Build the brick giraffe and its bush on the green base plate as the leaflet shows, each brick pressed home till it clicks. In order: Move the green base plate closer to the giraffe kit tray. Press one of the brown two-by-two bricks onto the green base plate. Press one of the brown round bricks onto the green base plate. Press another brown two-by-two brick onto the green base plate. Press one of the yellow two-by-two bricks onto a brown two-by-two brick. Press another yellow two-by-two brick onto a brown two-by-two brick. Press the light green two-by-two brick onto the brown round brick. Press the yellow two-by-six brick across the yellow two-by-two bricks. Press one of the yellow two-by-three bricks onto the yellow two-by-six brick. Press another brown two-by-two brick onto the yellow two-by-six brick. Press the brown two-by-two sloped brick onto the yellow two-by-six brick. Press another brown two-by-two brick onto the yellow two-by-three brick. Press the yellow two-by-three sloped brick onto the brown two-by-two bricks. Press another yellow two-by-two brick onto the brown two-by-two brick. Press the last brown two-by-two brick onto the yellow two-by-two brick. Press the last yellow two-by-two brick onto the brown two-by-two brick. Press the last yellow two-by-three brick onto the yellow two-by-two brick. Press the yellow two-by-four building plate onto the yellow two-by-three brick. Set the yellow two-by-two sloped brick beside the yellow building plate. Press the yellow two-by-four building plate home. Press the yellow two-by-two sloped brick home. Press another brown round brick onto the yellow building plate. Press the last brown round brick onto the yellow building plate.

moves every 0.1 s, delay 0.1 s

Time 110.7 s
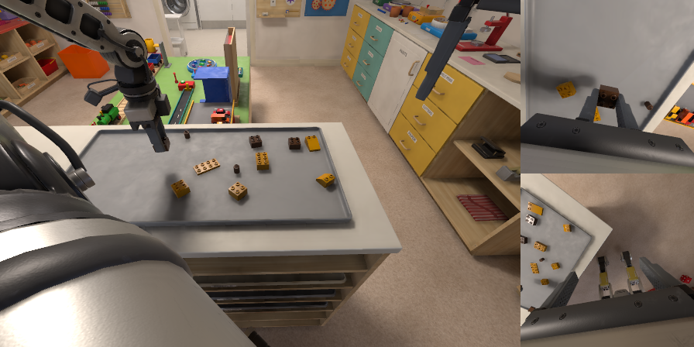C546 R559533300500600500577500436110e592490237 L439590357501600500485500599030e417489308 E540546

L450493480500502501500e485492470
L450493479499502500500e486494470
L450493479499502500500
L450493480500502501500
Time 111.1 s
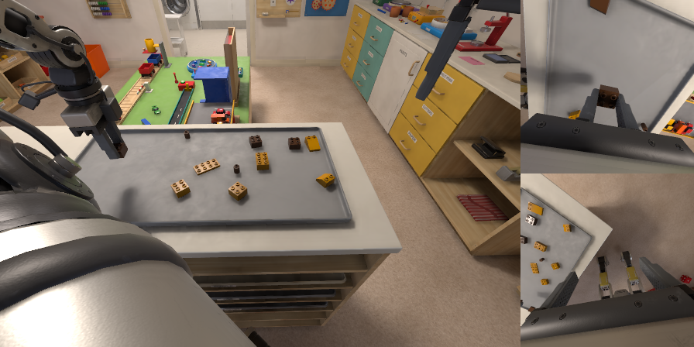C546 R558533300500600500577500436110e592490237 L417587347501600500489500599030e410486294 E540546

L450493480500502501500
L451493479500502501500
L451493480500502501500
L451493480500502500500
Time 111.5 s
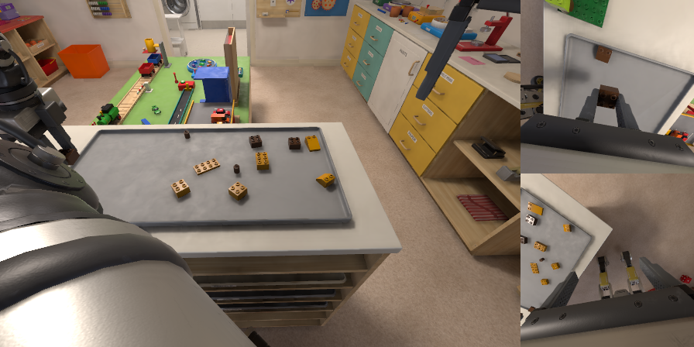C546 R559533300500600500577500436110e592490237 L395584338500600500492500600030e404486282 E540546

L451494480500502500500
L451495479499502501500
L451495479499502501500
L451496480500503500500
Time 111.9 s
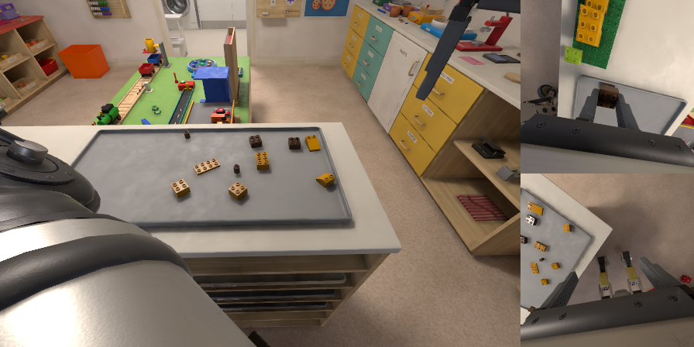C546 R559533300500600500577500436110e592490237 L373581329500600500495500600030e400490273 E540546

L450497480
L451499480500502501500
L454500481500502501500
L463505484500502501500
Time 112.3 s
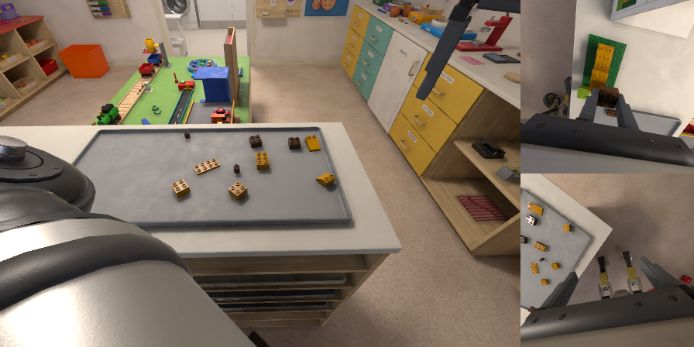C546 R559533300500600500577500436110e592490237 L352580320501600500498500600030e395497268 E540546

L474509489
L487507495
L496504499
L500502500
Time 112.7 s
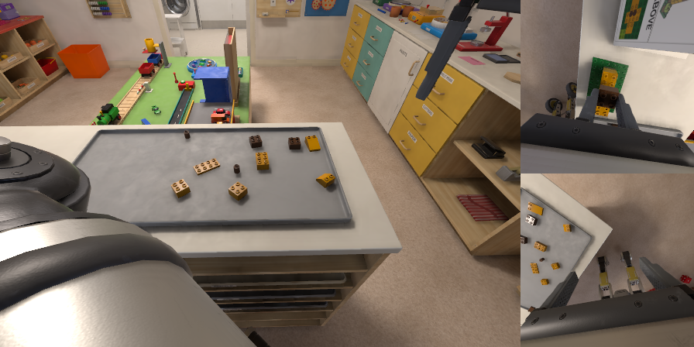C546 R559533300500600500577500436110e592490237 L342583315500600500500500600030e392504269 E540546

hold
L500501500
hold
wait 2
L500502500
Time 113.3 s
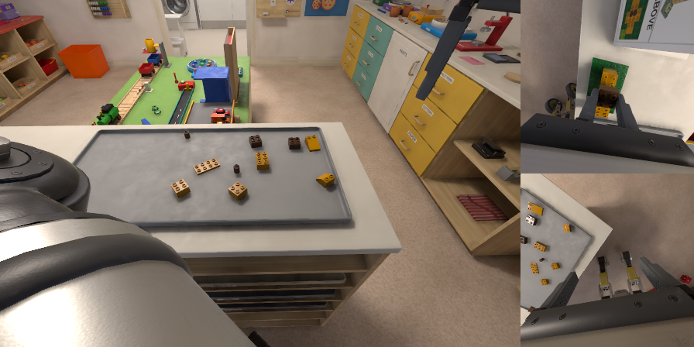C546 R559533300500600500577500436110e592490237 L342583316500600500500500600030e392504269 E540546

L500504500499501500500
L500506500
L500507500500500500500
L500508500
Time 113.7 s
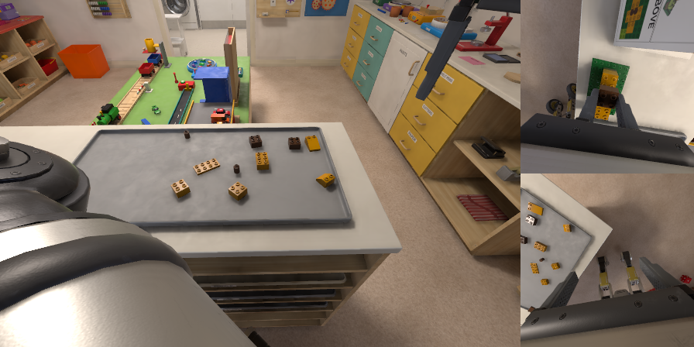C546 R558533300500600500577500436110e592490237 L342585315500600500500500600030e392505269 E540546

L501508500
L501507500
L501505500
L501504500
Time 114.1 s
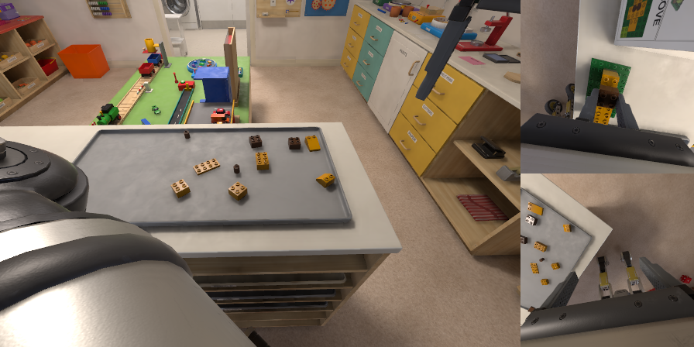C546 R558533300500600500577500436110e592490237 L343589315500600500500500600030e391506269 E540546

L500504500
L500504500
L500504500
L500509500
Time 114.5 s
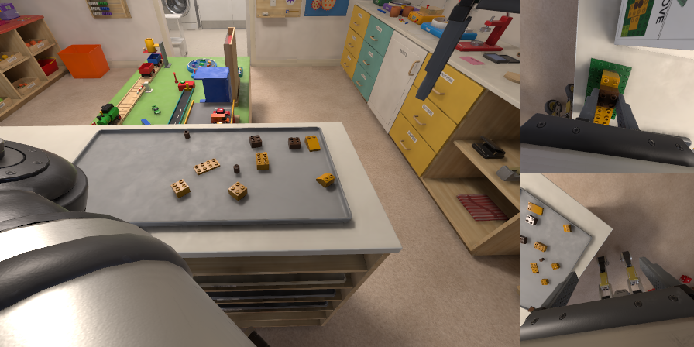C546 R559533300500600500577500436110e592490237 L343590315500600500500500600030e391507270 E540546

L500515500
L500514500
L500512500
L500506500
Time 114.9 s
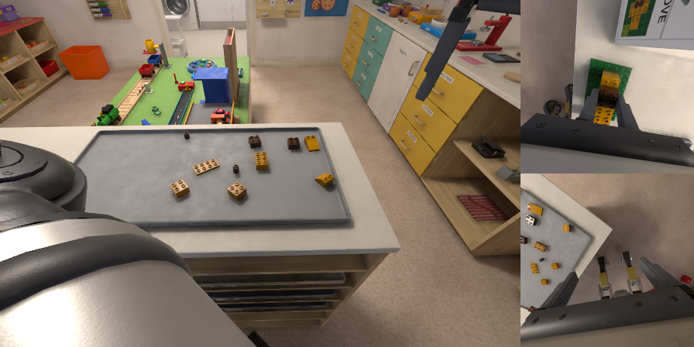C545 R558533300499600500577501436110e591490237 L342591316499600500500500600030e390508270 E540546

L500501500
L500500500
hold
hold
L500499500500500499514
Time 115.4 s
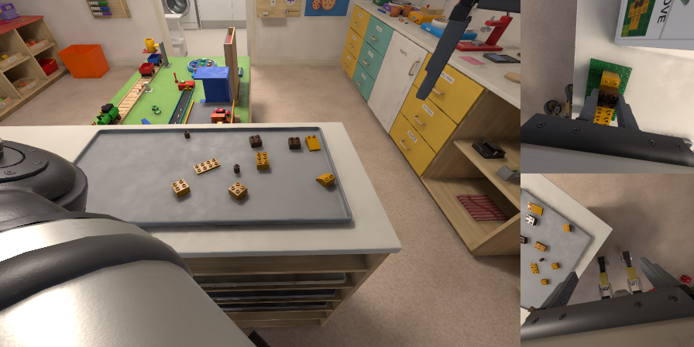C546 R559533300500600500577500436110e592490237 L343591316500600500500500600030e391508270 E540546

hold
L500500500
hold
L500498500
L500487500
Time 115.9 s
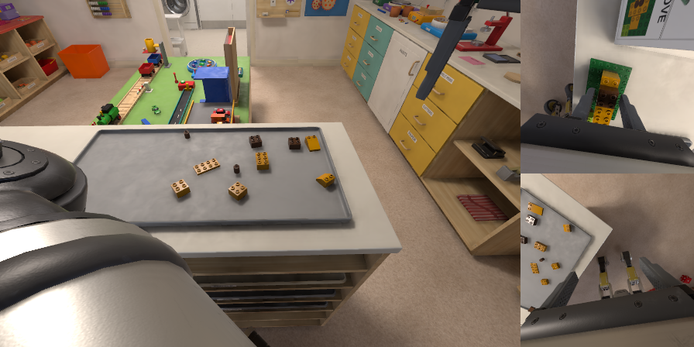C546 R558533300500600500577500436110e592490237 L343591316500600500500500600044e391508270 E540546

L503477501499500500503
L517477506
L533485513500500500503
L543497517
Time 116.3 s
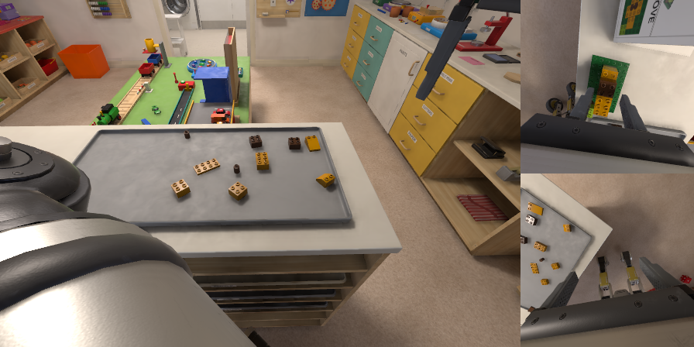C546 R559533300500600500577500436110e592490237 L346584317500600499500501600047e393503269 E540546

L546508519
L546517519
L545522519
L543525518
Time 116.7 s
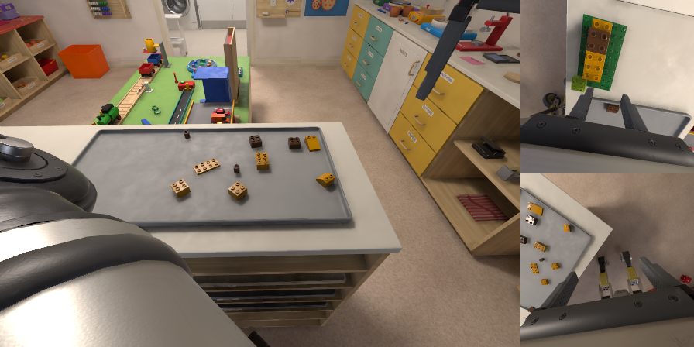C546 R559533300500600500577500436110e592490237 L365586325500600499500501600049e396495271 E540546

L538525515
L528522511
L517518507
L508511503
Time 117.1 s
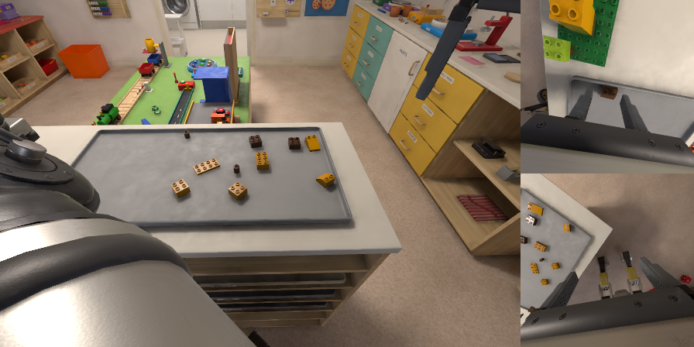C546 R558533300500600500577500436110e592490237 L381596331500600499500501600049e398495279 E540546

hold
hold
hold
hold
L499507501500501500500
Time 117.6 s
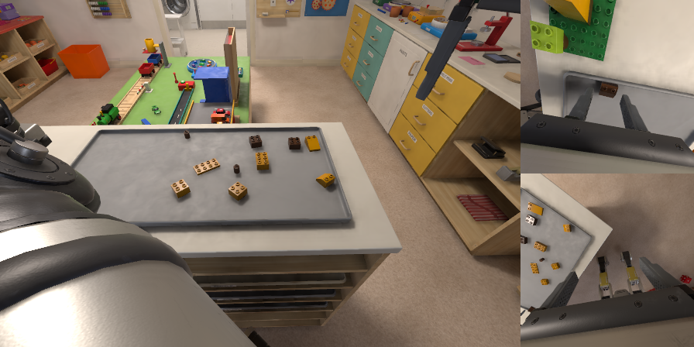C546 R558533300500600500577500436110e592490237 L383599332500600500500500600049e397496281 E540546

L499514501500502500500
L500516501500502500500
L500513501501502500500
L500508500
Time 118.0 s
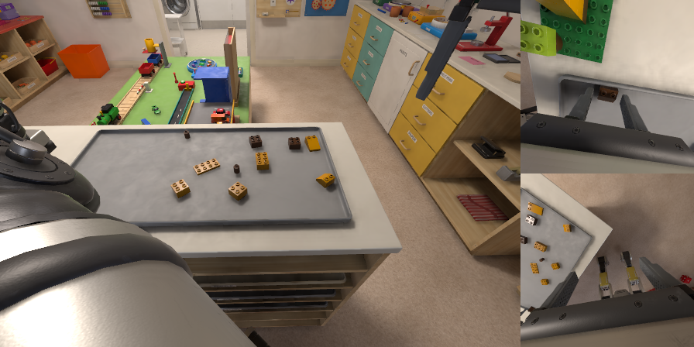C546 R559533300500600500577500436110e592490237 L383604333500600500502500600049e397499283 E540546

L500502500500501500500
L500500500
hold
L500500500500500500460
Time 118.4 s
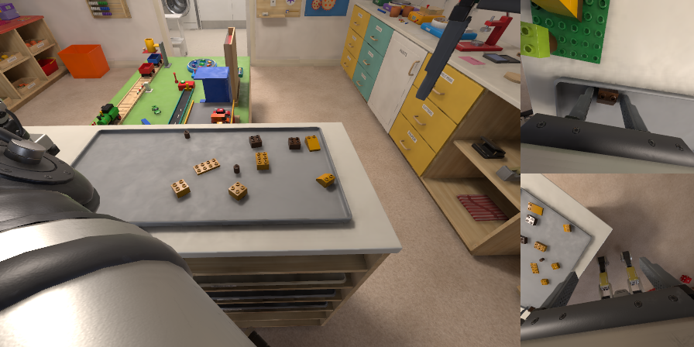C546 R559533300500600500577500436110e592490237 L383606333500600500504500600049e396500284 E540546

L500500500500500500460
L500500500500500500468
hold
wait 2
L500487500
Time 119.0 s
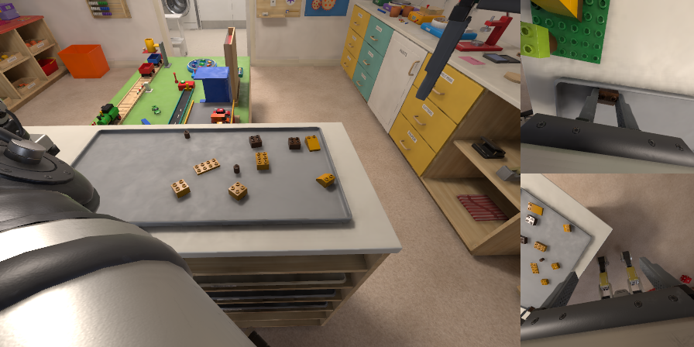C546 R559533300500600500577500436110e592490237 L383606333500600500504500600030e396500284 E540546

L499473500500499500500
L495466497500495500500
L491467496500490500500
L488476496500481500500
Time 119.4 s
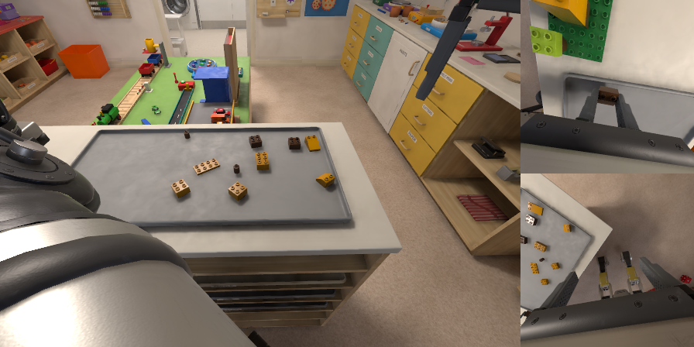C546 R558533300500600500577500436110e592490237 L382596332500600500501500600030e398495279 E540546

L487486496499474500500
L486492496499471500500
L486494495500470500500
L485494494500470500500
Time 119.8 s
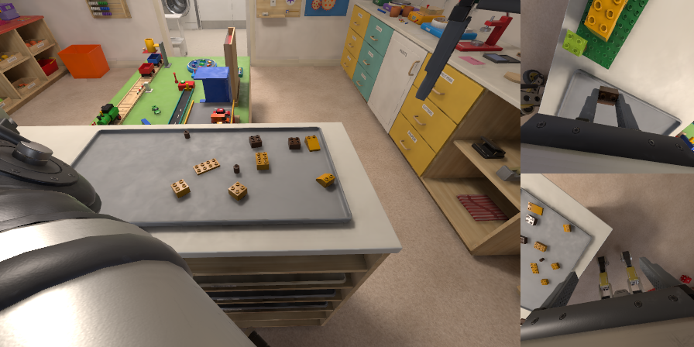C546 R558533300500600500577500436110e592490237 L377589330500600500466500594030e400491277 E540546

L485494495500470500500
L484495495500470501500
L485495495500470501500
L485494495500470500500
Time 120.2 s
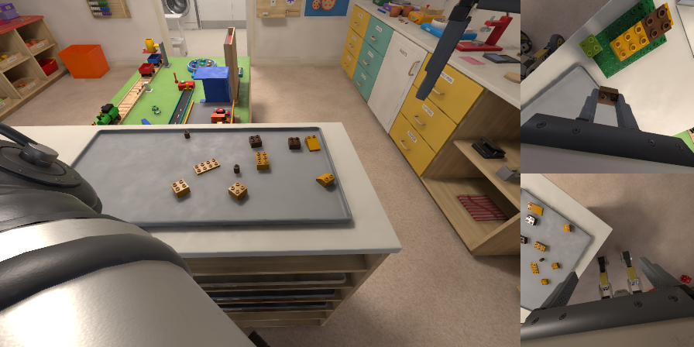C546 R558533300500600500577500436110e592490237 L370586328500600500427500569030e402489279 E540546

L485495495500470500500
L485496494500470500500
L485495494500470500500
L484495495500470500500
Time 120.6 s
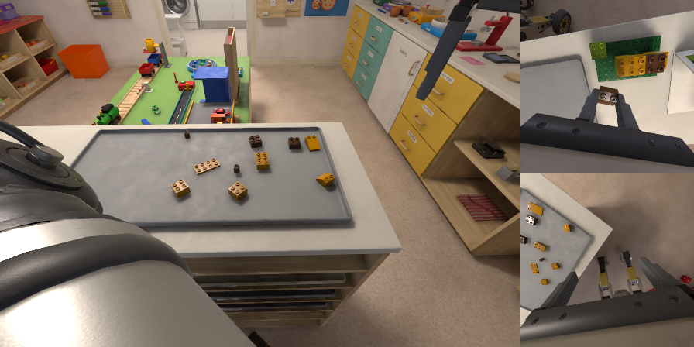C546 R559533300500600500577500436110e592490237 L363584326500600500404500529030e403488281 E540546

L484496495500470500500
L485496495500471500500
L485496494500471501500
L484497494500470501500
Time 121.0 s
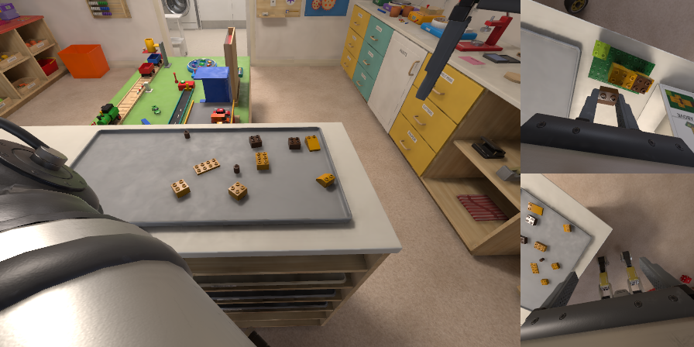C546 R559533300500600500577500436110e592490237 L356582323500600500401501483030e403489284 E540546

L484497495500470500500
L484497495500470500500
L484498494500470500500
L484499494500470500500
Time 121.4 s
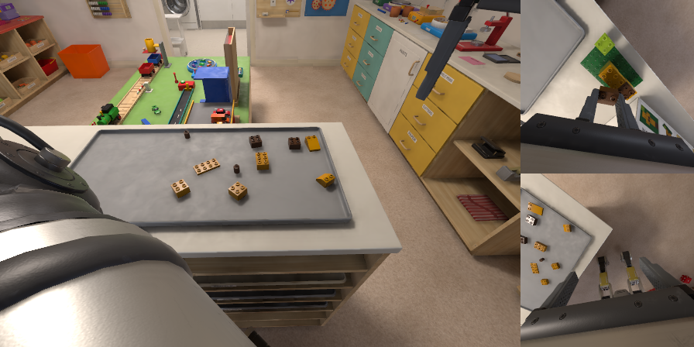C546 R559533300500600500577500436110e592490237 L350580321500600500419500441030e403490287 E540546

L485500495500470500500
L484500495500470500500
L484500494499470500500
L484501494500471501500
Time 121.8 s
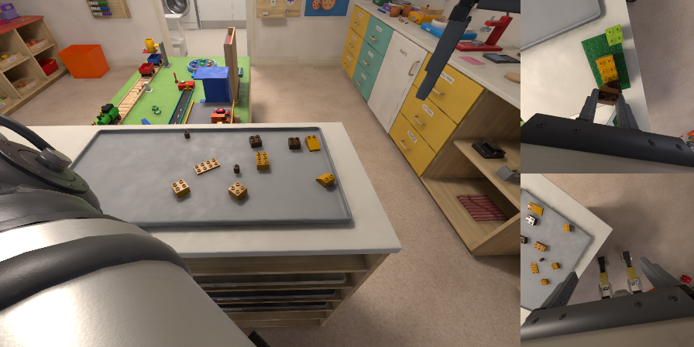C546 R559533300500600500577500436110e592490237 L342580318500600500454500411030e401494290 E540546

L485502495500472501500
L488505496500478500500
L490508497500486500500
L494507498500493500500
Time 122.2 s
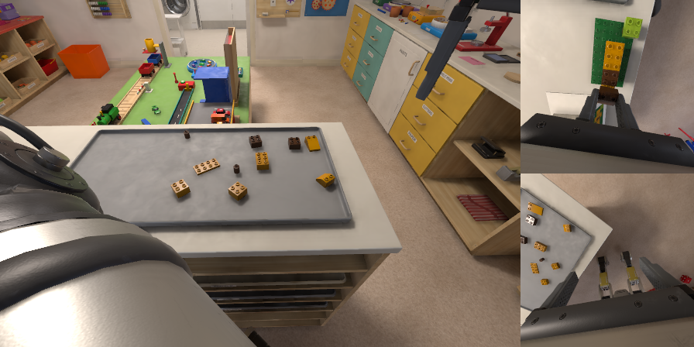C546 R559533300500600500577500436110e592490237 L336581316500600500493500400030e399500292 E540546

L499504500
L500502500
hold
L500500500500500500500
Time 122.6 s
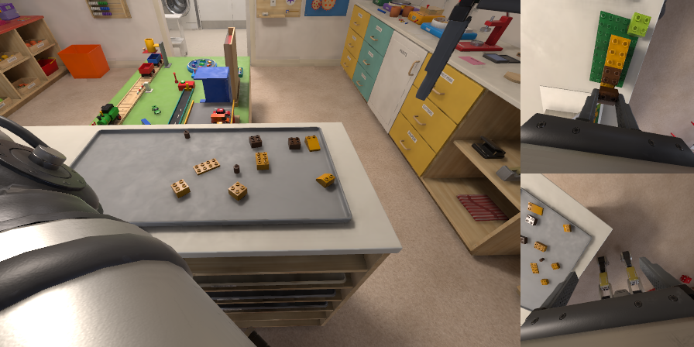C546 R559533300500600500577500436110e592490237 L335583316500600500500500400030e398502293 E540546

hold
L500500500
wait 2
L500503500
L499505501
L499507501499500499500
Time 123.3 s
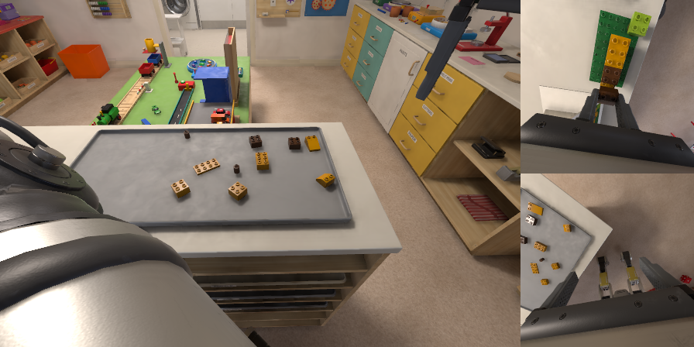C546 R558533300500600500577500436110e592490237 L335584316500600500500500400030e398503293 E540546

L500508500
L500508500
L500507499
L501506500
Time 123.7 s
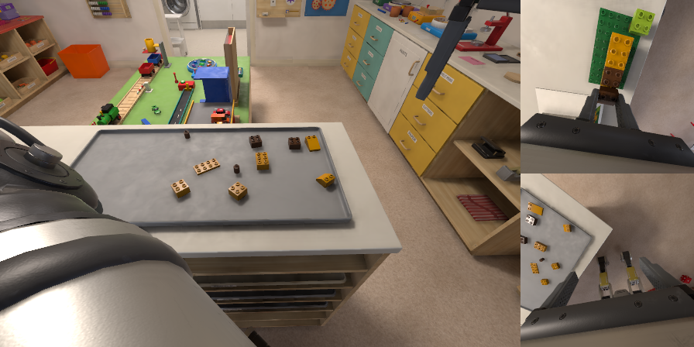C546 R558533300500600500577500436110e592490237 L334587316501600499500499400030e397505294 E540546

L501506500
L501505500
L500504500
L500503500
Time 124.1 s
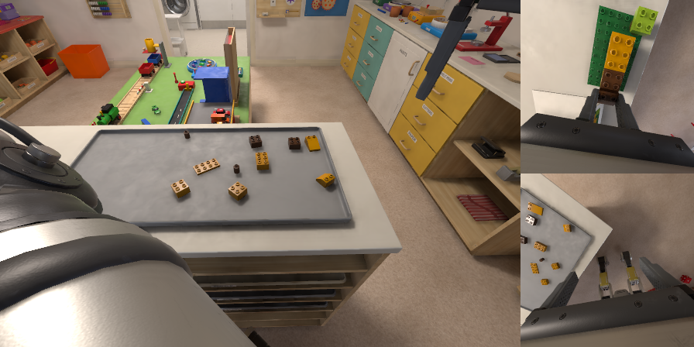C546 R558533300500600500577500436110e592490237 L335590316501600499500499400030e397506294 E540546

L500504500
L500507500
L500509500
L500509500
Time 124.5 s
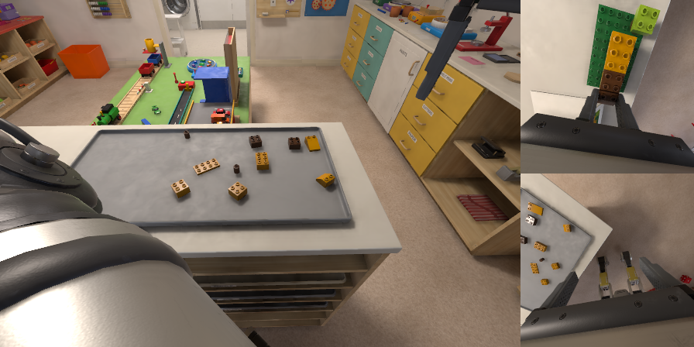C546 R558533300500600500577500436110e592490237 L335591316501600499500499400030e396507294 E540546

L500507500
L500504500
L500501500
L500500500
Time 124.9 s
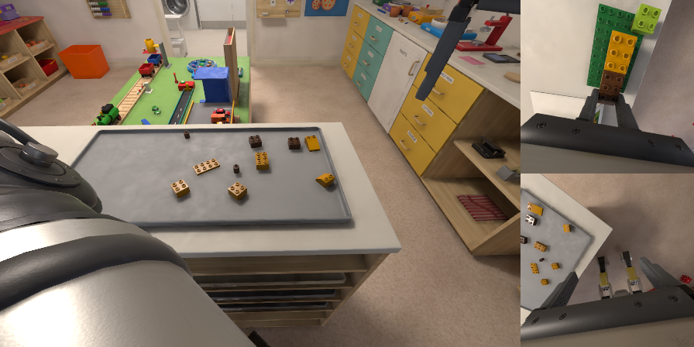C546 R558533300500600500577500436110e592490237 L335591316501600500500500400030e396507294 E540546

hold
hold
L500500500500500500514
hold
hold
